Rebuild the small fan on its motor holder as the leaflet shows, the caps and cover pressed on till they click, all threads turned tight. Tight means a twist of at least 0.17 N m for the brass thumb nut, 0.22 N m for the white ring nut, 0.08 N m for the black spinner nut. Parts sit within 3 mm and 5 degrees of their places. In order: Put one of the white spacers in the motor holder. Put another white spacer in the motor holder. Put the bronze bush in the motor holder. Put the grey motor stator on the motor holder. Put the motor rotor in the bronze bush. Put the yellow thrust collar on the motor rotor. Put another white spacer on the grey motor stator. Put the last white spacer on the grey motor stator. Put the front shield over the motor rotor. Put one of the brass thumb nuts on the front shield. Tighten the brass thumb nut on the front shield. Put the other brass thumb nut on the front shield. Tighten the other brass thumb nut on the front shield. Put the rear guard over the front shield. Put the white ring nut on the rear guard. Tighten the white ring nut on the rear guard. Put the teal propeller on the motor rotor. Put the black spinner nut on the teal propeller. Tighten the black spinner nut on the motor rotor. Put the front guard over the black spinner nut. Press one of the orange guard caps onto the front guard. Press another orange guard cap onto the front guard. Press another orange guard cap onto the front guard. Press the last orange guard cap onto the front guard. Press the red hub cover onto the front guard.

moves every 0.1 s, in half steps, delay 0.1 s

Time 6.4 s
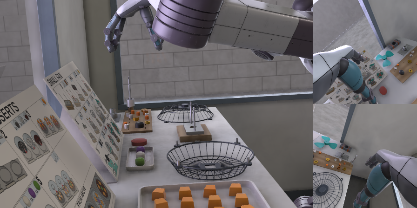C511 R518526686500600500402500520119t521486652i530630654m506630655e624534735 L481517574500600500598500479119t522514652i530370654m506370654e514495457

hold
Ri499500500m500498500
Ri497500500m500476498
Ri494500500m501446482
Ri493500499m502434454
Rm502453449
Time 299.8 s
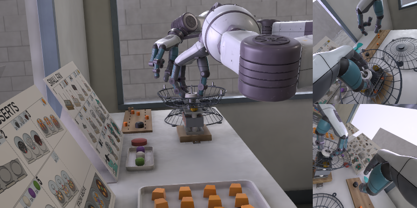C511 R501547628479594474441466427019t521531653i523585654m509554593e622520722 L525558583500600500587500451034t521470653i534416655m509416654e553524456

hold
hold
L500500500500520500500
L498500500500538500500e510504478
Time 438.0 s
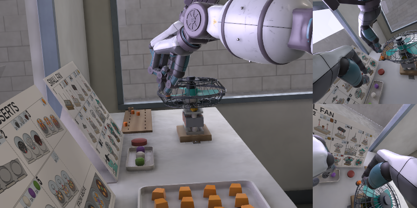C511 R505537561500600500413500549000t520551652i525566654m509555582e563481659 L502543529478594526559534427000t521456653i524428655m508446593e598510404

R479454567500468500500t501484501i499516501m500498510e544492576
R472488594500456500500t500488501m500500507e555520606
R470516607498450500500i499504501m500501503e564544621
R470536609498448498500t500499500e567556618
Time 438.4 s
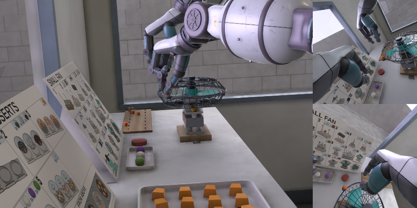C511 R501532574500600501404500528011t521536653i524581655m509554592e570480671 L502543529478594526559535427000t521456653i524428655m508446593e598510404

R468536607498448498500
R470536607498448500500
R470536607498448500500e570556587
R470538609498448500500e566552574
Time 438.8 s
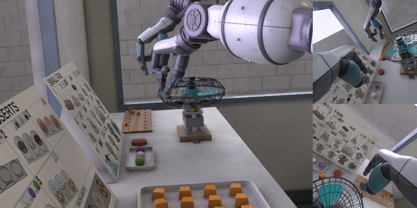C511 R494539598501600501401501488012t521535653i523581655m509554592e586494696 L502543529478594526559534427000t521456653i524428655m508446593e598510404

R468536607498448500500t501501501e559546561
R468538609498448500500
R468538607498448500500
R468538607498448500500t500501500
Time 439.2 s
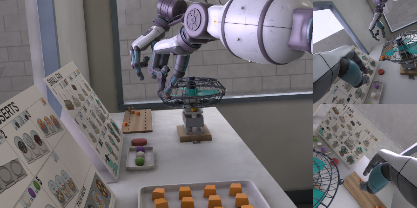C511 R487546619500600501411501454011t522536654i523581655m509554592e596504706 L502543529478594526559534427000t521456653i524428655m508446593e598510404

R469536605498448500500e515538516
R470536607500448500500e505534507
R469536605500448500500e489532496
R469540603500450498500e480534487
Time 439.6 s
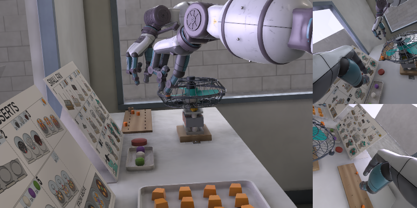C511 R481553640500600500433500425010t522537654i523581655m509554592e598511708 L502543529478594526559534427000t521456653i524428655m508446593e598510404

R470544595500452498500e470532479
R475558579502460500500e468534477
R482568562502468500500e472534478
R491576540502480500500e479528485
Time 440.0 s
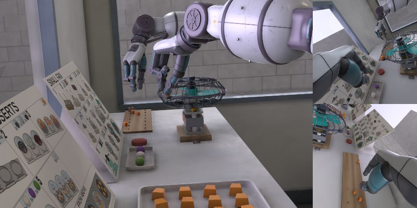C511 R476564657500600499457500410010t522537654i523581655m509554592e592518704 L502543529478594526559534427000t521456653i524428655m508446593e598510404

R494576523502488500500
R498572511
R498558502
R500536500
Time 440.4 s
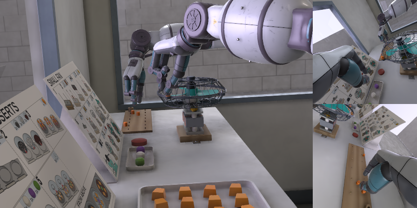C511 R475577660500600500462500407010t522537654i523581655m509554592e591523703 L502543529478594526559534427000t521456653i524428655m508446593e598510404

hold
hold
hold
R502514498
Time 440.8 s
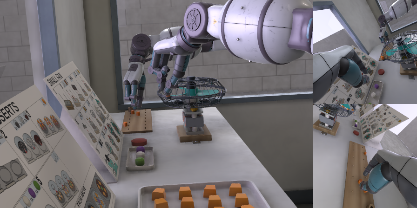C511 R475580660500600500462500408010t522537654i523581655m509554592e591525703 L502543529478594526559534427000t521456653i524428655m508446593e598510404

R502526498
R502534498
R502526500
R502516500
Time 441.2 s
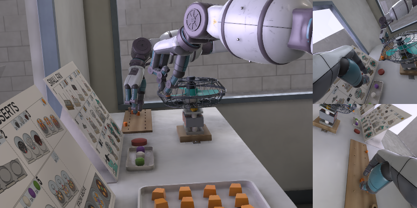C511 R475585659500600500462500408010t522537654i523581655m509554592e591527703 L502543529478594526559534427000t521456653i524428655m508446593e598510404

hold
hold
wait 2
R500502500t500504500i500495500
Rt500506500i501494500
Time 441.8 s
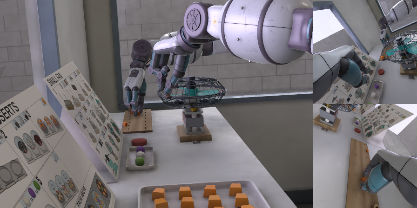C511 R475586659500600500462500408010t522537653i523581655m509554592e591527703 L502543529478594526559534427000t521456653i524428655m508446593e598510404

Ri501493500
Rt500505500i501493500
Rt500505500i501493500
Rt500502499i500496499
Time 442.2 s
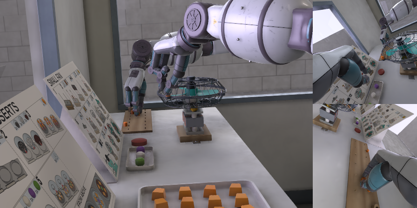C511 R475586659500600500462500408001t522542654i524574656m509554592e591528703 L502543529478594526559534427000t521456653i524428655m508446593e598510404

R500500500t500504498i500495498m500500497
Rm500500496
R500492500e498490500
R500480500m500500497e496482501
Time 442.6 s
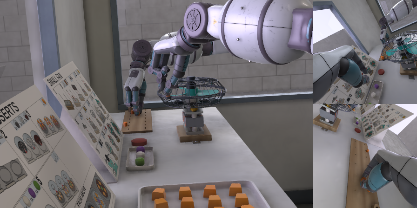C511 R475586659500600500462500408001t521542653i524573656m509554589e591527703 L502543529478594526559534427000t521456653i524428655m508446593e598510404

R500464500
R500454500m500500497
R500460500
R500478500
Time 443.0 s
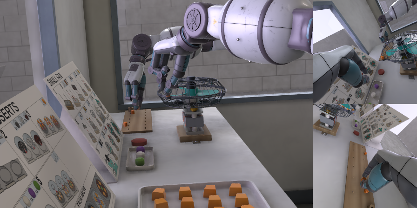C511 R475579659500600500462500408001t521542653i524573656m509554586e591524703 L502543529478594526559534427000t521456653i524428655m508446593e598510404

hold
hold
hold
R500470500
R500438500
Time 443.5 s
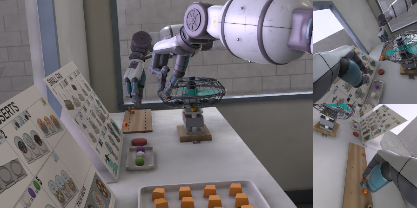C511 R475577659500600500462500408001t521542653i524573656m509554585e591523703 L502543529478594526559534427000t521456653i524428655m508446593e598510404

R500408498e498464498
R503406495e498456498
R509402484
R521412470502502500500
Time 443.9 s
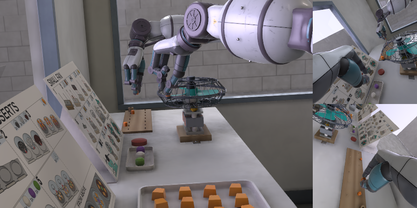C511 R475560659500600500462500408001t521542653i524573656m509554585e591515703 L502543529478594526559534427000t521456653i524428655m508446593e598510404

R539426447500506500500
R556448425500508498500e535478524
R564464414500508498500e539480526
R567474407500508500500e537484524
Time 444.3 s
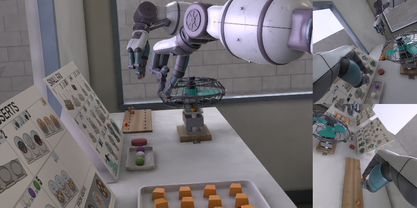C511 R484546647500600501458501409001t521542653i524572656m509554585e597510708 L502543529478594526559534427000t521456653i524428655m508446593e598510404

R567476405498510500500e532490521
R569480405498510498500e523490514
R567476407498510498500e516486509
R569478407498508500500e515482507
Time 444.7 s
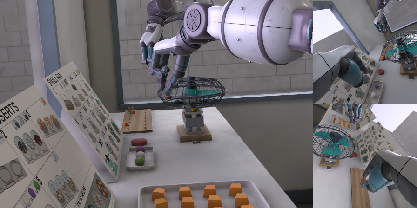C511 R496542631500600501453501412001t521542653i524572656m509554585e601508710 L502543529478594526559534427000t521456653i524428655m508446593e598510404

R569478407498508500500
R569474405498508500500
R569482407498510498500
R567478405498510498500e492476491 Le500498500
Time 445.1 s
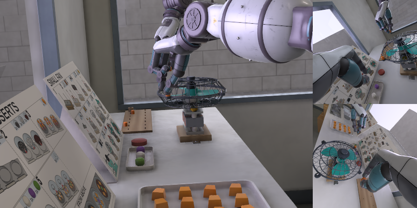C511 R512537610500600501447501415001t521542653i524572656m509554585e602504711 L503543529478594526559534427000t521456653i524428655m508446593e598510404

R567476405498508498500e488468488 Le498508500
R569476405498508500500
R569476405498508500500
R567476407500510500500
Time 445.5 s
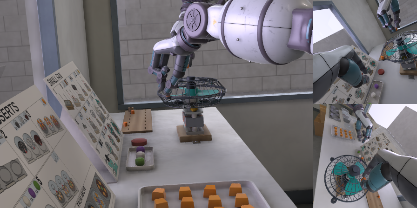C511 R526532591500600501441500419001t521542653i524572656m509554585e599498707 L502544529478594526559534427000t521456653i524428655m508446593e598511404

R567478407500508500500e468458467
R567480407498508500500
R564500412498508498500
R556524423498508498500
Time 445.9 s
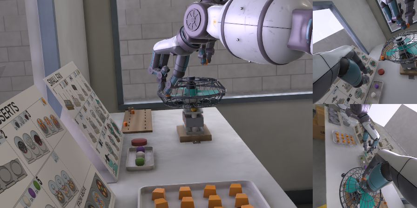C511 R540528573500600500436500423001t521542653i524572656m509554585e592491700 L502543529478594526559534427000t521456653i524428655m508446593e598511404

R537552447t502504499
R521570470500502500500e479514485
R510574488e490522500
R504560497
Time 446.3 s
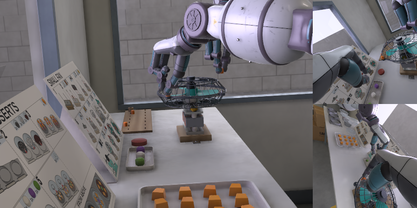C511 R547539563500600501434501425001t522542653i524572656m509554585e587492696 L502543529478594526559534427000t521456653i524428655m508446593e598511404

R500536502
hold
R500502500t500504499
hold
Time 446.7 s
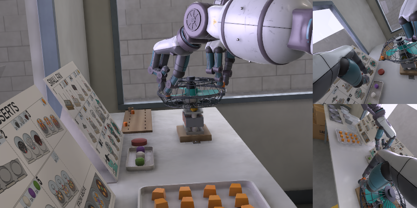C511 R547545564500600500434500425001t522542653i524572656m509554585e587495697 L502543529478594526559534427000t521456653i524428655m508446593e598511404

hold
R498502500
R498506500
R498508500
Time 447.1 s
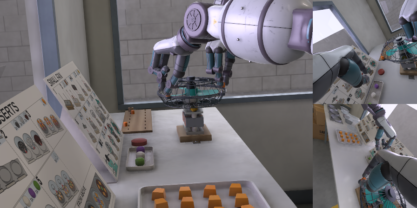C511 R547546563500600500434500425001t522542653i524572656m509554585e586495697 L502543529478594526559534427000t521456653i524428655m508446593e598511404

R498510500
R498510500
R498510500
R500506500
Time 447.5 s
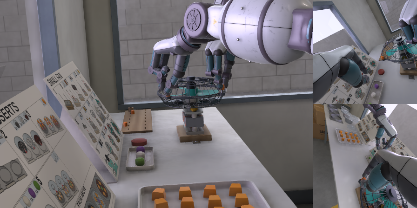C511 R546548563500600500434500425001t522542653i524572656m509554585e586496697 L502543529478594526559534427000t521456653i524428655m508446593e598511404

hold
hold
hold
R500504500
R500508500
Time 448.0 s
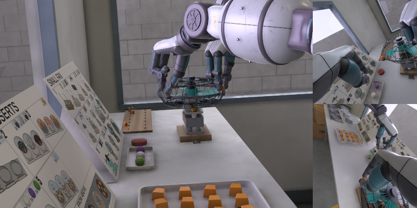C511 R546548563500600500434500425001t522542653i524572656m509554585e586497697 L502543529478594526559534427000t521456653i524428655m508446593e598511404

R500508500
hold
hold
Rt499503499
hold
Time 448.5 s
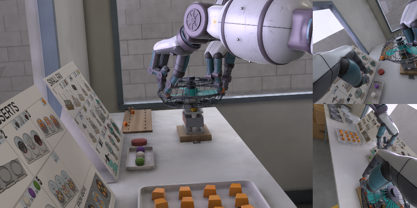C511 R546549563500600500434500425001t522542653i524572656m509554585e586497697 L502543529478594526559534427000t521456653i524428655m508446593e598511404

Rt500502499i500498499
Rt501500500i500501500
Rt501500500
Rt501499500i500501500
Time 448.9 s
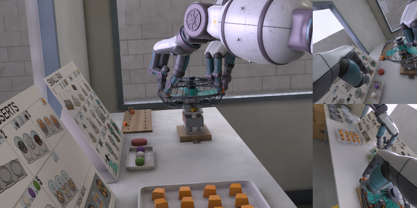C511 R546549563500600500434500425002t522541653i524573655m509554585e586497697 L502543529478594526559534427000t521456653i524428655m508446593e598511404

Ri500501500
Rt500498500i500501500
Rt500495500i499505500
Ri499506499m500500503
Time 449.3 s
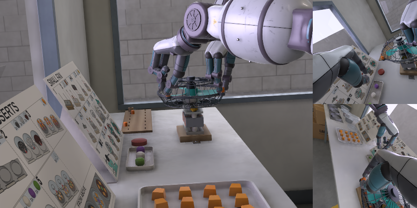C511 R546549563500600500434500425004t522540653i524575655m509554585e586497697 L502543529478594526559534427000t521456653i524428655m508446593e598511404

Rt500497500m500500505
Rt499500500i500502500m500500506
R500492500t500501500m500500503
R502478500m500500502
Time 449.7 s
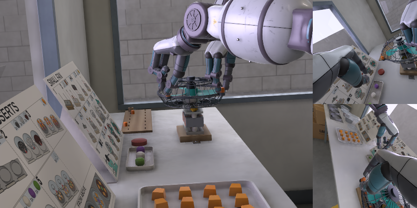C511 R546549563500600500434500425010t521536653i523580655m509554591e586497697 L502543529478594526559534427000t521456653i524428655m508446593e598511404

R502470500
R502470500m500501501e504480497
R500478500
hold
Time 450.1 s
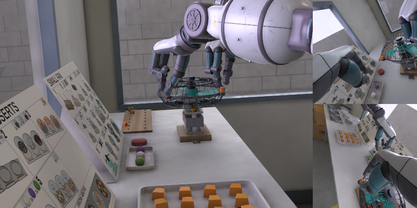C511 R547545563500600500434500425010t522537653i523580655m509554592e586495697 L502543529478594526559534427000t521456653i524428655m508446593e598511404

hold
hold
hold
Rt500501500i500497500
Rt500504500i501494500
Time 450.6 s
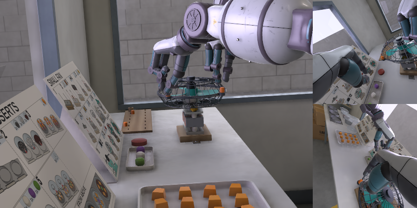C511 R547543563500600500434500425010t522537653i523580655m509555592e587494697 L502543529478594526559534427000t521456653i524428655m508446593e598511404

Rt500504500i501494500
Rt500504500i501494500
Rt500504500i501494500
Rt499504500i500494500
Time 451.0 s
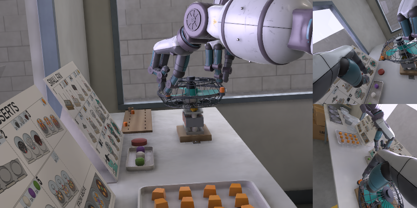C511 R547543563500600500434500425002t522541653i524573655m509555592e587494697 L502543529478594526559534427000t521456653i524428655m508446593e598511404

Rt499504500i500494500
Rt500504500i501495500
R500502500t500504500
R500510500t500504500i500498499
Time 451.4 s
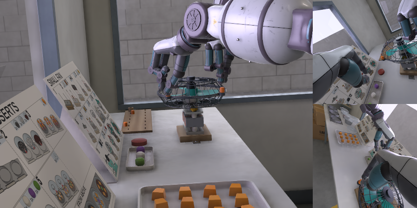C511 R547543563500600500434500425000t521547653i525566655m509555592e587494697 L502543529478594526559534427000t521456653i524428655m508446593e598511404

R500520500t500505500
R498524500t500502499i500496499
R498522500t501503499i501495499m500500497
R500520500m500499496
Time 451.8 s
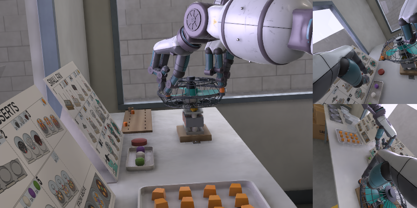C511 R546547563500600500434500425000t521549653i525566655m509555592e586496697 L502543529478594526559534427000t521456653i524428655m508446593e598511404

R502520500t501507498i501492498m500500496
Rt502515495i503485495m500500496
R500514502t503524491i504477490m500500496
R500500502m500500496
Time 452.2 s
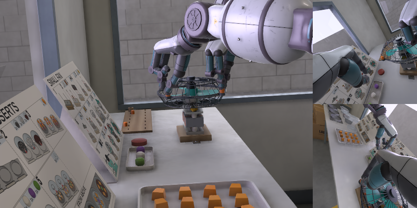C511 R546548563500600500434500425000t521549653i526563655m509555586e586497697 L503543529478594526559534427000t521456653i524428655m508446593e598511404

R502486502i503477490m500500496e504484499
R502474500m500500496
R502466500m500500496
R502476500i504478491m500501497
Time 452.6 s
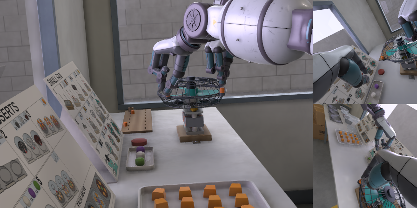C511 R547543563500600500434500425000t520550653i525563655m509555581e587494697 L502543529478594526559534427000t521456653i524428655m508446593e598511404

Rt504520492i504480491
Rt503512496i502489496m500501500
Ri502490496m500499503
Rt504524491i504477490m500500502
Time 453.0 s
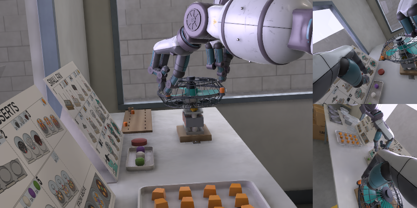C511 R547542563500600500434500425000t520550653i525564655m509555580e587493697 L502543529478594526559534427000t521456653i524428655m508446593e598511404

R496484503t504520492i504480491m500500502
R489456508t502506497i501495497m500499505
R467446522t501490500i498515502m500499509
R440460541t501484501i499517501m500499509e517494513
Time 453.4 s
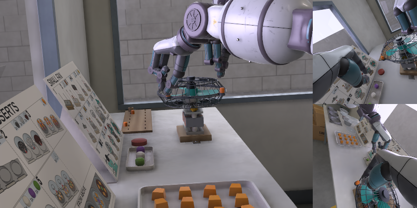C511 R544536565500600500434500425000t520549652i525567655m509554587e588492697 L502543529478594526559534427000t521456653i524428655m508446593e598511404

R415484559500498500500t501485501m499500506e517508515
R404498567t500492500
R402510570t500498500
R404510567i499500499
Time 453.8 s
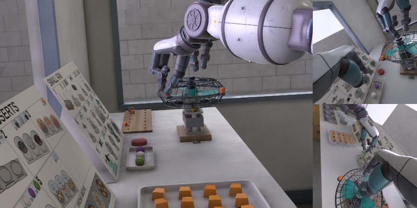C511 R529534576500600500435500424011t521536653i524581656m508554592e590493700 L502543529478594526559534427000t521456653i524428655m508446593e598511404

R406510565e501516504
R406510565t500501500i499500500e496514499
R404510565e493512497
R404512567500498500500
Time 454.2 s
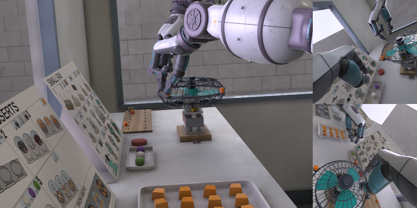C511 R507536590501600500435500424011t521536653i523581655m508554593e590499701 L503544529478594526559534427000t521456653i524428655m508446593e598511404

R404508567
R404512567
R404508565e477510482 Le500500500
R404510565502500502500e474504476
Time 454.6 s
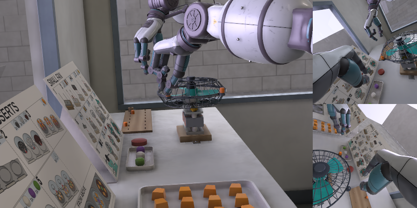C511 R490538602501600500436500423011t521536653i523581655m508554592e587502699 L502543529478594526559534427000t521456653i524428655m508446593e598510404

R407514563e471512475
R413524560e471520475
R428546551500500502500e474526478
R446562538e481526485
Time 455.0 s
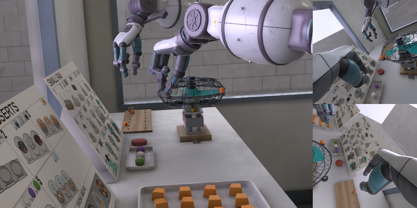C511 R470543615501600500436501423011t521536653i523581655m508554592e580506693 L502543529478594526559534427000t521456653i524428655m508446593e598510404

R469576522e493530495
R488582510e496532501
R495578505t501501500
R500580502
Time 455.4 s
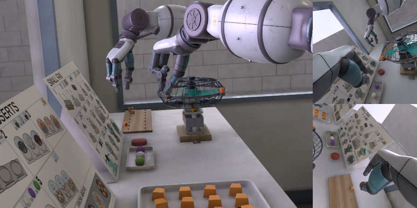C511 R466556618501600500436500423011t521536653i523581655m508554592e579510692 L502543529478594526559534427000t521456653i524428655m508446593e598510404

R500578500
R500578498e500532502
R500574500e502526502
R502566500
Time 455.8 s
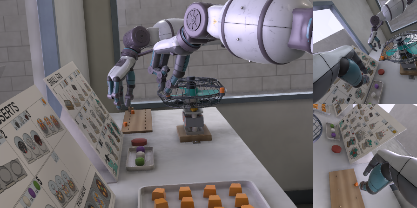C511 R465574618500600500436500423010t522537653i523581655m508554592e579519693 L502543529478594526559534427000t521456653i524428655m508446593e598510404

R502546500
R502524500500498500500
hold
hold
